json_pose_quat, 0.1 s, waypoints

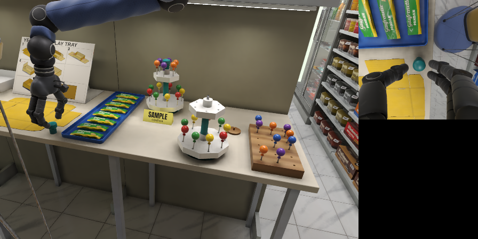R 484 -126 30, 5 9 -99, -87 50 0, 47, tips 0 -36 176, 15 34 178, -15 34 178. Base. Camera -384 -432 464, 87 -19 -46, -19 -98 5
{"arm": {"position": [0.484, -0.126, 0.030], "rotation": [0.043, -0.502, 0.864, 0.026], "gripper": 0.047, "thumb": [0.000, -0.036, 0.176], "index": [0.015, 0.034, 0.178], "middle": [-0.015, 0.034, 0.178]}, "base": [0.000, 0.000, 0.000]}

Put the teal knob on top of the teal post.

{"arm": {"position": [0.484, -0.127, 0.010], "rotation": [0.044, -0.502, 0.863, 0.026], "gripper": 0.042, "thumb": [0.000, -0.032, 0.176], "index": [0.015, 0.030, 0.178], "middle": [-0.015, 0.030, 0.178]}}
